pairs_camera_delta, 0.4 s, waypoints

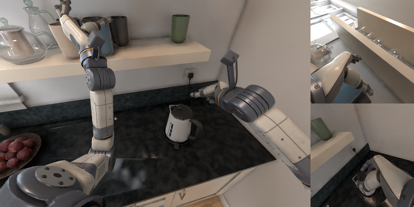R 161 -41 473, -55 5 83, 77 -35 53, 21, tips 15 21 124, 15 72 126, 6 43 75, -10 40 66, -21 39 59. L -197 -276 370, 19 -89 41, 90 32 28, 96, tips 15 12 123, 21 -106 124, 4 -106 125, -13 -107 122, -28 -104 102. Camera 707, 0 -75 -66

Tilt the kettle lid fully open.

R: position x=-14 y=+30 z=+115 rotation rx=-3.7 ry=-0.1 rz=-11.0 grip=+1 thumb thumb_x=+0 thumb_y=+0 thumb_z=+0 index index_x=+0 index_y=+0 index_z=+0 middle middle_x=+0 middle_y=+0 middle_z=+0 ring ring_x=+0 ring_y=+0 ring_z=+0 little little_x=+0 little_y=+0 little_z=+0 | L: position x=+10 y=+2 z=+9 rotation rx=-5.8 ry=-6.5 rz=-24.0 thumb thumb_x=+0 thumb_y=+0 thumb_z=+0 middle middle_x=+0 middle_y=+0 middle_z=+0
